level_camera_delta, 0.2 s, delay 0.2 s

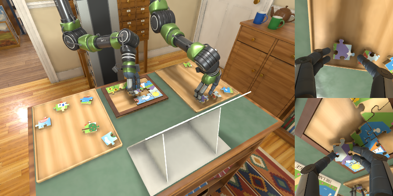R -52 523 626, 17 98 -11, 19 8 98, 41, tips 0 -28 145, 12 30 147, -12 29 147. L 296 548 623, 0 100 0, 83 0 55, 67, tips 0 43 145, 12 -41 147, -12 -41 147. Base. Camera 585, 1 68 74, 100 -2 0

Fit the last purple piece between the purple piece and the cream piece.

R505514514506427521485t500505499i500496499m500496499 L500500500500500500499t500500500i500500500m500500500 B500500500
